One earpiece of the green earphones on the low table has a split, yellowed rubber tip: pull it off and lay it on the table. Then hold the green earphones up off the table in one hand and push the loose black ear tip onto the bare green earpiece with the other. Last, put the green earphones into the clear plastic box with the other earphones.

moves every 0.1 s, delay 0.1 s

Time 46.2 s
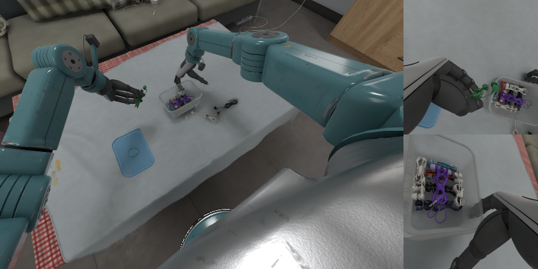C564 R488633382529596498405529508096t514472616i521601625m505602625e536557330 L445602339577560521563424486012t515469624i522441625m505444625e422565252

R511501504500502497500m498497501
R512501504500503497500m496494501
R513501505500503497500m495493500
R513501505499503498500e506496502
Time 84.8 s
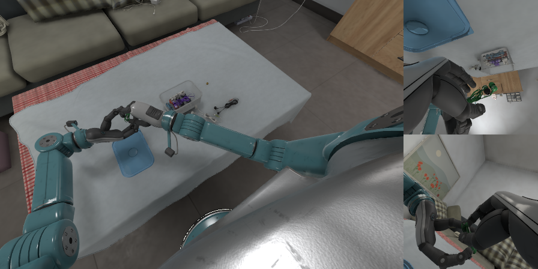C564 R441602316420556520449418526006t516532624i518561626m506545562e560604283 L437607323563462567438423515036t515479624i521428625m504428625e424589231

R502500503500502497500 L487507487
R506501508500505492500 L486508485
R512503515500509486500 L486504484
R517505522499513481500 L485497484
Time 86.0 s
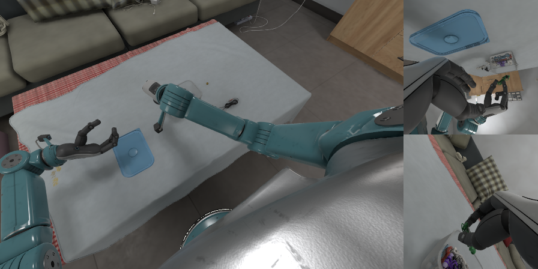C564 R462610344500591541428472563006t517532624i518561626m506545562e549599295 L423604308563462568439423515036t515479624i521428625m504428625e417591220

R519508529499516476500e476478527 L500500500
R519509529499516477500e475480520
R515507523499513481500
R508504512499507489500
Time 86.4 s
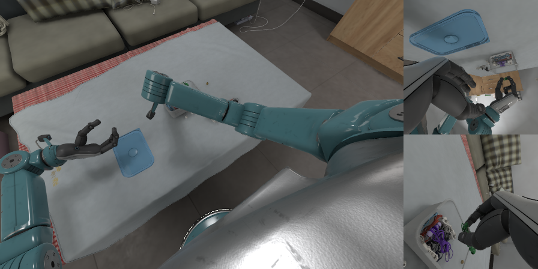C564 R472613356540585534439496579006t517532624i518561626m506545562e538590305 L423604308563462568438423515036t515479624i521428625m504428625e417591220

R503502504
hold
R500500500501500500500
hold
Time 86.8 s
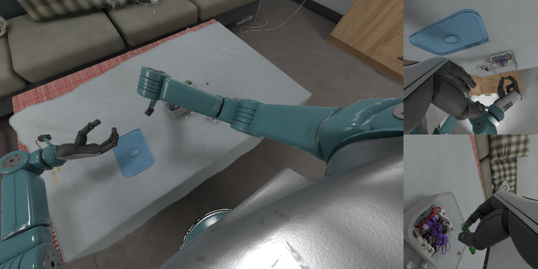C564 R474614358546583532442501581006t517532624i518561626m506545562e535588307 L423604308563462567438423515036t515479624i521428625m504428625e417591220

R500500500500500500500
R501505499
R501513498
R502521497
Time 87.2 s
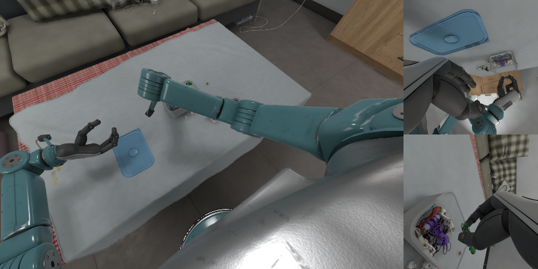C564 R474615358546582533442500581006t517532624i518561626m506545562e535588307 L423604308563462567438423515036t515479624i521428625m504428625e417591220

R502526497
R502525497
R501519498
R501512499
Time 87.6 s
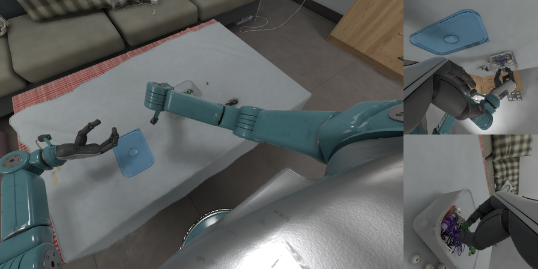C564 R475625356546582532442500582006t517532624i518561626m506545562e537591304 L423604308563462567438423515036t515479624i521428625m504428625e417591220

R500508500
R500505500
R500505500
hold
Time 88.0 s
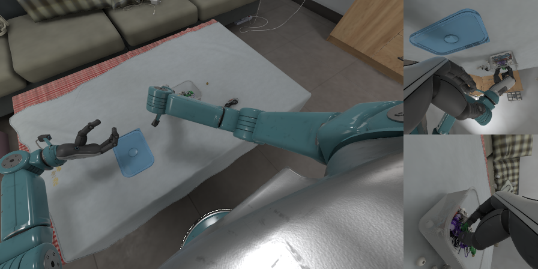C564 R474628357546582533442500581006t517532624i517561626m506545562e537591303 L423604308563462567438423515036t515479624i521428625m504428625e417591220

hold
hold
Rt502514495i501485495
Rt501505499i500495499
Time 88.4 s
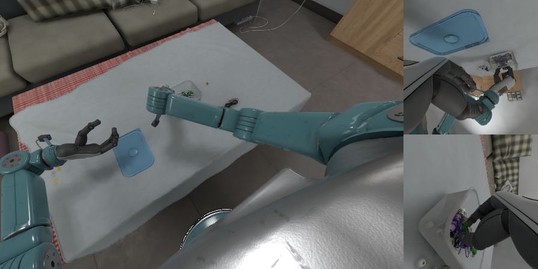C564 R474628357546582533442499581006t517532624i517561625m506545562e537592303 L423604308563462567438423515036t515479624i521428625m504428625e417591220

Rt500499500i500501500
Rt500499500
Rt500499500i501502500
Rt500498500i501502500
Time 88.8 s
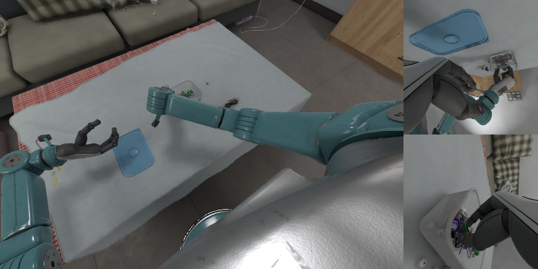C564 R474628357546582533442500581009t517530624i516563626m506545562e537592303 L423604308563462567438423515036t515479624i521428625m504428625e417591220

Rt500496500i501505500m500499502
Rt499496500i499505500m500499506
hold
Rt499499500i498502500m500500506
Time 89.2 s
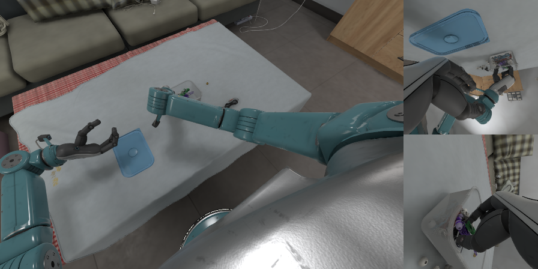C564 R475629356546582533442500581015t516526625i517568626m506544566e537592302 L423604308563462567438423515036t515479624i521428625m504428625e417591220

R500499500i499500500m500500506
Ri499499500m500500505
R500497500m500500503
R499490499m500500502
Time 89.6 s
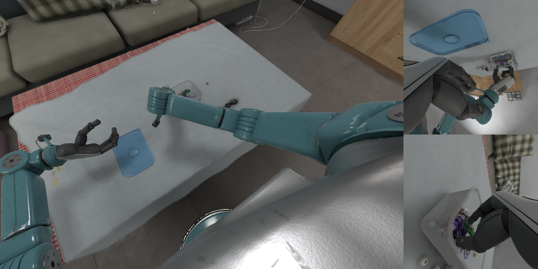C564 R475628356546582533442500581016t516525625i515569626m506544573e537592303 L423604308563462567438423515036t515479624i521428625m504428625e417591220

R497482498
R496475497
R495469497e493492508
R494463496e490489509
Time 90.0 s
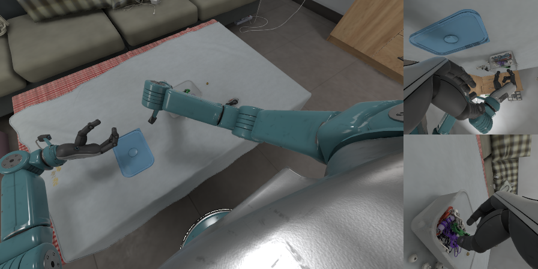C564 R473620356546583533442500581016t516525625i515569626m506543574e536591304 L423604308563462567438423515036t515479624i521428625m504428625e417591220

R493459495e487488509
R492457494
R492458495
R494465496
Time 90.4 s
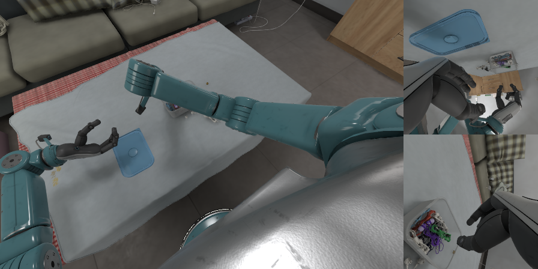C564 R470602353546583533442500581016t516525625i515569626m506543574e531586307 L423604308563462567438423515036t515479624i521428625m504428625e417591220

R496475497
R498487499
hold
hold
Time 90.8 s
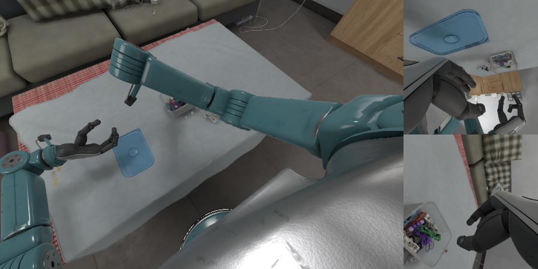C564 R469593352546582533442500581016t516525625i515569626m506543574e527582309 L423604308563462567438423515036t515479624i521428625m504428625e417591220

hold
hold
hold
hold
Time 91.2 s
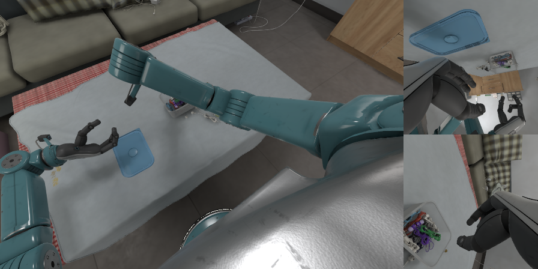C564 R469593352546582533442500581016t516525625i515569626m506543574e526582309 L423604308563462567438423515036t515479624i521428625m504428625e417591220

hold
hold
hold
hold
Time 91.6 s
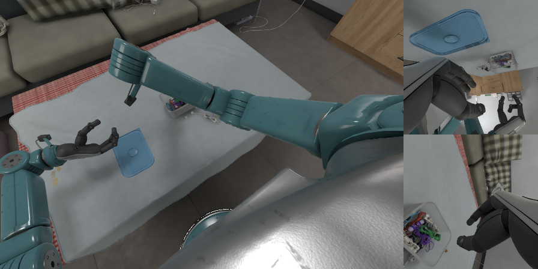C564 R469593352546582533442500581016t516525625i515569626m506543574e526582309 L423604308563462567438423515036t515479624i521428625m504428625e417591220

done
